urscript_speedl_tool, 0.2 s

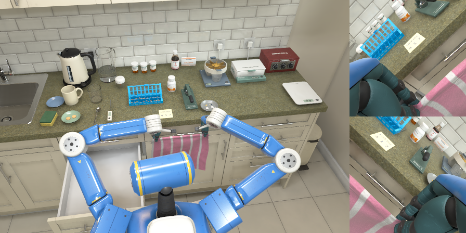R 151 993 984, 0 100 1, -14 -1 99, 0, tips 16 39 125, 22 51 126, 4 46 125. L -88 993 951, 0 100 1, 14 1 -99, 0, tips 13 -38 124, 21 -48 125, 4 -47 124. Base. Camera 1364, 0 67 75, 100 0 0

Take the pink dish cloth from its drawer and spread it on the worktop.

speedl(in_tool([0.000, 0.000, 0.000, 0.00, 0.00, 0.00]), a=5) # right
rq_move(255) # right
set_thumb([0.000, 0.000, 0.000]) # right
set_index([0.000, 0.000, 0.000]) # right
set_middle([0.000, 0.000, 0.000]) # right
speedl(in_tool([0.000, 0.000, 0.000, 0.00, 0.00, 0.00]), a=5) # left
rq_move(255) # left
set_thumb([0.000, 0.000, 0.000]) # left
set_index([0.000, 0.000, 0.000]) # left
set_middle([0.000, 0.000, 0.000]) # left
set_base([0.085, -0.305, 0.00])
